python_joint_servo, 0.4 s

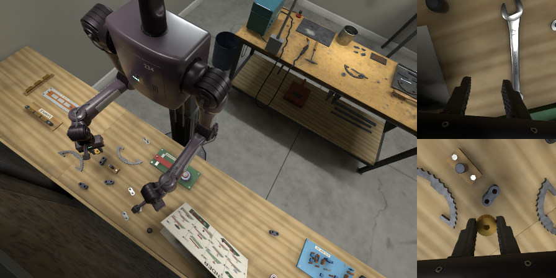R joints -11 -1 7 101 -50 -90 -9, 376 -203 918, 0 0 -100, 79 -61 0, 26. L joints -7 1 0 96 -24 -89 1, 408 198 906, 0 0 -100, -39 -92 0, 42. Torso joints 943. Base. Camera 468 387 1967, -41 -13 -90, -53 84 11
right.servo_j([-0.184, -0.024, 0.118, 1.764, -0.871, -1.573, -0.164])
right.gripper.move(0.026)
left.servo_j([-0.123, 0.013, -0.002, 1.672, -0.415, -1.545, 0.017])
left.gripper.move(0.042)
torso.move(0.943)
base.move(0.000, 0.000, 0.000)

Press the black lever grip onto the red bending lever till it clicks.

right.servo_j([-0.186, -0.025, 0.119, 1.767, -0.872, -1.574, -0.164])
right.gripper.move(0.016)
left.servo_j([0.039, -0.001, -0.050, 1.509, -0.092, -1.547, 0.382])
